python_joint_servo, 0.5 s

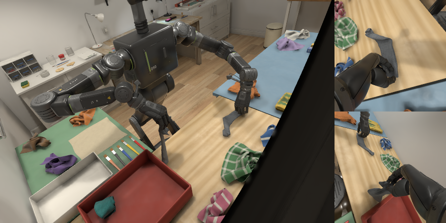R joints 54 87 -56 144 72 -53 23, 309 -230 1034, 3 2 -100, 79 62 4, 0, tips 15 43 123, 21 57 126, 4 55 125, -13 51 122, -27 53 109. L joints 37 49 -51 94 69 -77 -47, 406 276 821, -6 37 -93, -16 91 37, 15, tips 15 -32 125, 21 -61 126, 4 -62 125, -12 -62 122, -28 -65 109. Torso joints 357. Base. Camera 843 -561 1619, -63 44 -64, 68 72 -17
right.servo_j([0.937, 1.519, -0.973, 2.512, 1.262, -0.933, 0.403])
right.gripper.move(0.000)
right.move_thumb(0.015, 0.043, 0.123)
right.move_index(0.021, 0.057, 0.126)
right.move_middle(0.004, 0.055, 0.125)
right.move_ring(-0.013, 0.051, 0.122)
right.move_little(-0.027, 0.053, 0.109)
left.servo_j([0.654, 0.854, -0.887, 1.649, 1.203, -1.343, -0.822])
left.gripper.move(0.015)
left.move_thumb(0.015, -0.032, 0.125)
left.move_index(0.021, -0.061, 0.126)
left.move_middle(0.004, -0.062, 0.125)
left.move_ring(-0.012, -0.062, 0.122)
left.move_little(-0.028, -0.065, 0.109)
torso.move(0.357)
base.move(0.000, 0.000, 0.000)

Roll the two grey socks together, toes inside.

right.servo_j([0.938, 1.518, -0.973, 2.512, 1.263, -0.935, 0.403])
right.move_thumb(0.017, 0.054, 0.118)
right.move_index(0.020, 0.046, 0.122)
right.move_middle(0.004, 0.052, 0.123)
left.servo_j([0.650, 0.855, -0.888, 1.648, 1.202, -1.340, -0.824])
left.gripper.move(0.017)
left.move_thumb(0.015, -0.031, 0.124)
left.move_index(0.021, -0.065, 0.126)
left.move_ring(-0.013, -0.063, 0.122)
